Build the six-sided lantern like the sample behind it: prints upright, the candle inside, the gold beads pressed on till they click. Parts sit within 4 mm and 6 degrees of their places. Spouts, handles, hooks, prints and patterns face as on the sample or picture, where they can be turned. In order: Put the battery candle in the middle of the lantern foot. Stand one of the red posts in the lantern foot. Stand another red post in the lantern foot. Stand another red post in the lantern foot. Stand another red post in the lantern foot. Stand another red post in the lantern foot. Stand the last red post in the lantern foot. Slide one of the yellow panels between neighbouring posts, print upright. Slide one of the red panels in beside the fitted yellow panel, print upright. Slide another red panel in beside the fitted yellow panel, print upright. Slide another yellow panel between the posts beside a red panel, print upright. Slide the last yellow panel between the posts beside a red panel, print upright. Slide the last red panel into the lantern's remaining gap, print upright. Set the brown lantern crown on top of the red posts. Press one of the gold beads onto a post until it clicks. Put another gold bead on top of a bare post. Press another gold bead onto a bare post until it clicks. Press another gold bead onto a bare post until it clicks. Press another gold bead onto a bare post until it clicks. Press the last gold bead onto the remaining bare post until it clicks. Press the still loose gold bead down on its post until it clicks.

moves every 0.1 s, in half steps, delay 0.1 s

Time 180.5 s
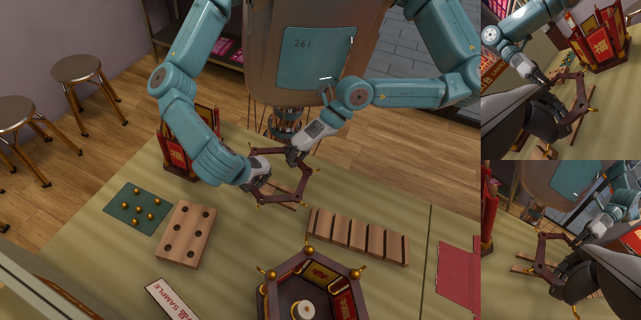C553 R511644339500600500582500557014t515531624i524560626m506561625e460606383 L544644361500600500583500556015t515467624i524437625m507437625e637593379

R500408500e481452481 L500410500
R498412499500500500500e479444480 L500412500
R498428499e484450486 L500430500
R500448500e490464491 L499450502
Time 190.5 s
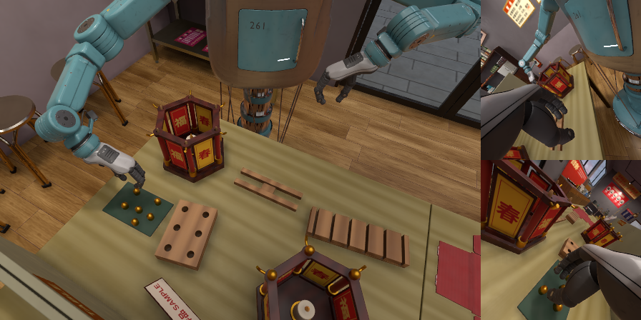C553 R428659348500600500595500469030t515524624i524569625m506569626e407599421 L564620392500600500600500505030t515475625i524431625m507431625e648578430

hold
R499512497t500501500m500499500
R497526495i500499500 L500500500
R499542496
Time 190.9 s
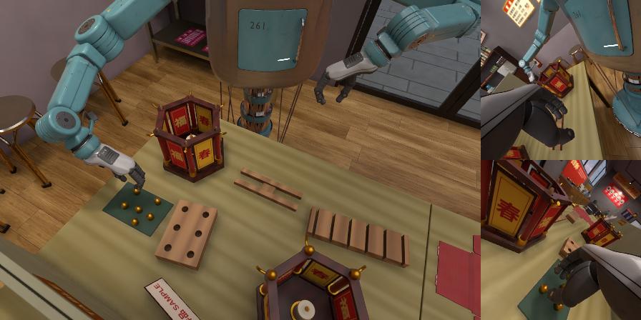C553 R428662348500600500595500469029t515525624i524569625m506569626e409600420 L565620392500600500600500505030t515475625i524431625m507431625e648578430

R501550498
R500546500
R500534500
R500518500
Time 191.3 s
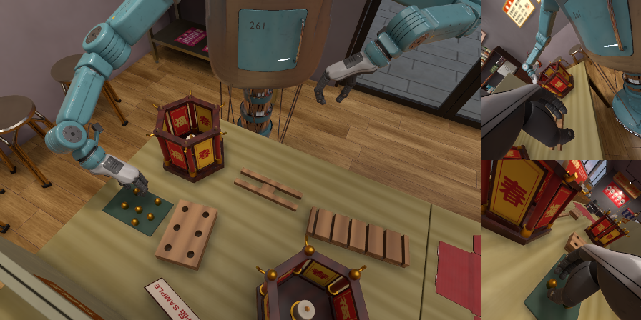C553 R428671347500600500595500469028t515525624i524568625m506568626e413604418 L565620392500600500600500505030t515475625i524431625m507431625e648578430

hold
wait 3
Rt500505500i500496500m500494500
hold
Rt500505500i500495500m500494500
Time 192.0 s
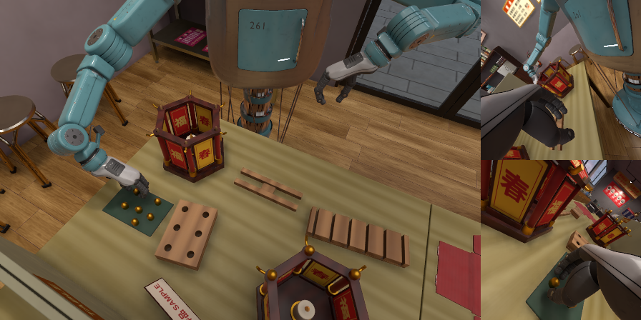C553 R428672347500600500595500469023t515528624i524567625m506565626e413604418 L565620392500600500600500505030t515475625i524431625m507431625e648578430

Rt500504500i500495500m500494500
Rt500504500i500495500m500494500
Rt500504500i500495500m500494500
Rt499500500i500495500m500499499
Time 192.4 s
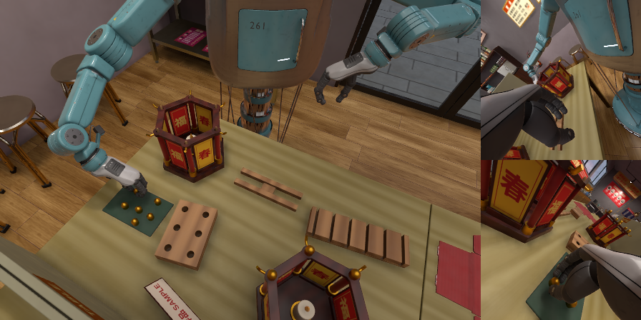C553 R428672347500600500595500469013t516532625i524561625m506559626e413604418 L565620392500600500600500505030t515475625i524431625m507431625e648578430

Rt500504499i500499500m500498499
Rt500508498i499498499m500496498
Rt501508498i499499499m500497499
R500490500i500498499m500496499
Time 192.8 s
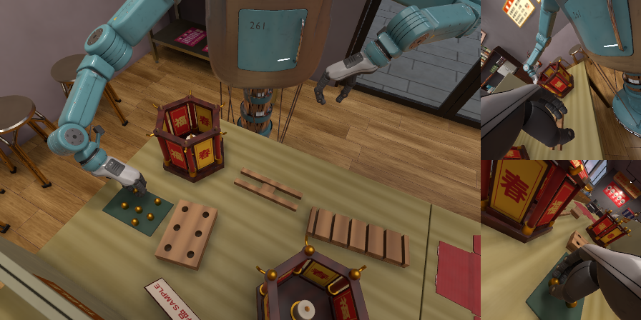C553 R428671347500600500595500469011t515532625i524560626m507558626e413604418 L565620392500600500600500505030t515475625i524431625m507431625e648578430

R500474500i500497499e485484508
R500448500
R500420500
R500400500
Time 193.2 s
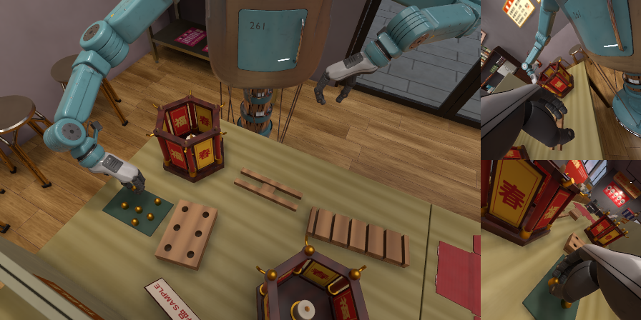C553 R428664347500600500595500469011t516533625i524560625m507558626e408600420 L564620392500600500600500505030t515475625i524431625m507431625e648578430

R502392501
R507392504
R513394511t500507498m499496498
R524402523t500508498i499496499m499495498
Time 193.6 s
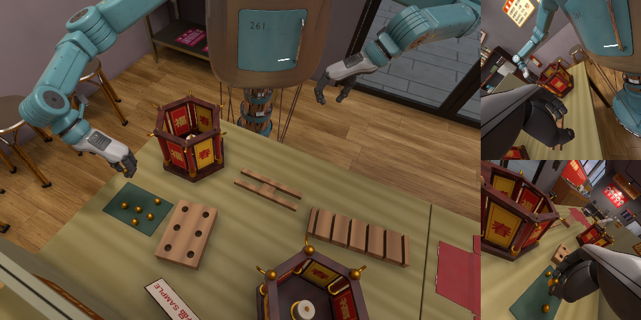C553 R429641348499600500595501469011t516533625i524560625m507558626e403591423 L565620392500600500600500505030t515475625i524431625m507431625e648578430

R537416533500496500500e475464523
R546436538501488498500
R548456541501476498500m500496498
R551472544501466498500
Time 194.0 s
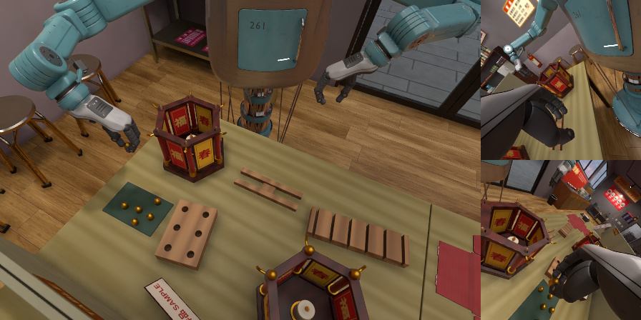C553 R437624355499600500597500475011t516533625i524560626m506557626e399586427 L565620392500600500600500505030t515475625i524431625m507431625e648578430

R557482550500462500500
R567492558500462500500
R575500565501464498500
R580506569503464499500
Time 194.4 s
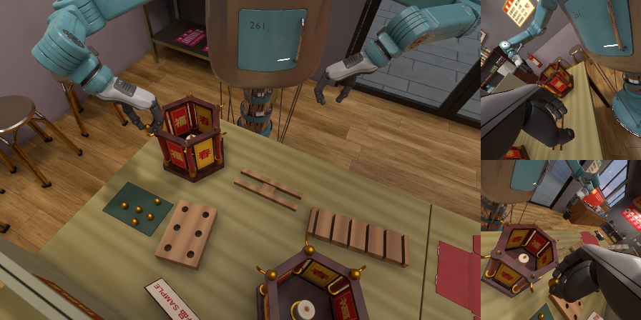C553 R450621367499600499600501502011t516533625i524560626m506557626e399586427 L565620392500600500600500505030t515475625i524431625m507431625e648578430

R580508571503464499500
R582508571501464498500
R582506571501464498500
R580506571500466500500e521518473
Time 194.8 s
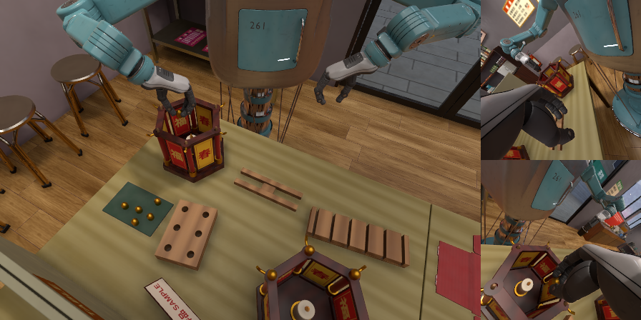C553 R467622382500600499596500528011t516533625i524560626m506557626e402590424 L565620392500600500600500505030t515475625i524431625m507431625e648578430

R579506568500466500500e527520469
R567506558501470498500
R548504541503480499500
R528502524503488499500
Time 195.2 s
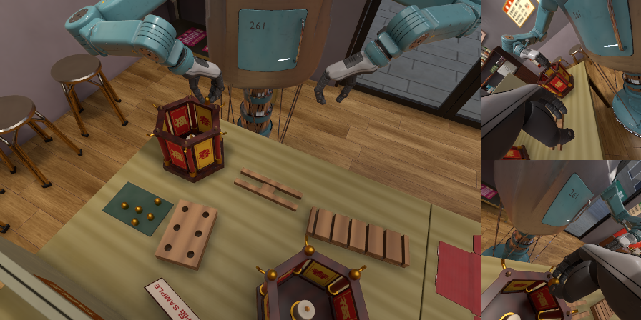C553 R483624396500600499587501550011t516533625i524560626m506557626e407595418 L565620392500600500600500505030t515475625i524431625m507431625e648578430

hold
R501500503
hold
R500500500
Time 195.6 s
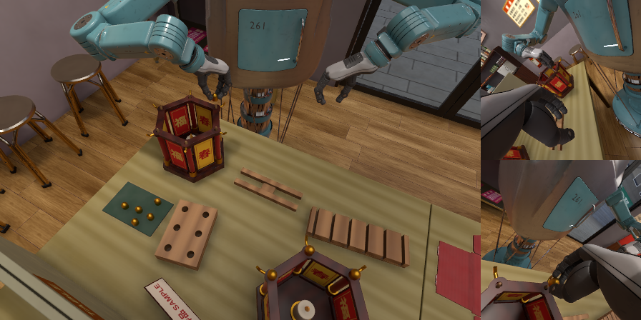C553 R485624398500600500585500553011t516533625i524560626m506557626e408595417 L564620392500600500600500505030t515475625i524431625m507431625e648578430

hold
hold
R501508498
R503516499
R503518499
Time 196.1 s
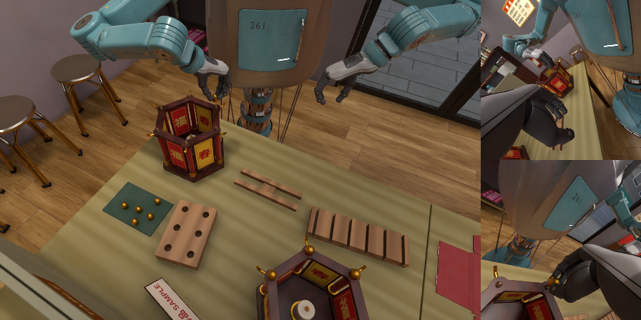C553 R485626398500600500585500553011t516533625i524560626m506557626e408596418 L565620392500600500600500505030t515475625i524431625m507431625e648578430

R500518500
R500518500
R500518500
hold
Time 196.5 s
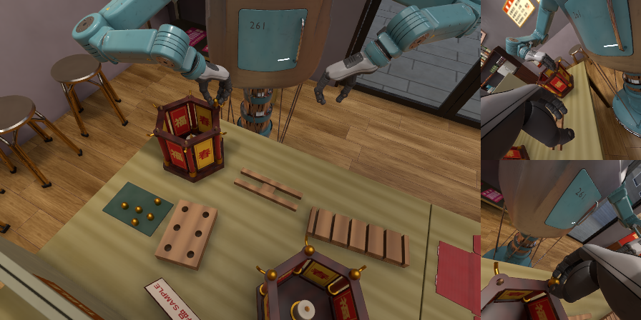C553 R485629398500600500585500553011t516533625i524560626m506557626e408597419 L565620392500600500600500505030t515475625i524431625m507431625e648578430

hold
hold
R500502500t501512496i499494498m500494498
R500504500t502519494i498491497m500492496
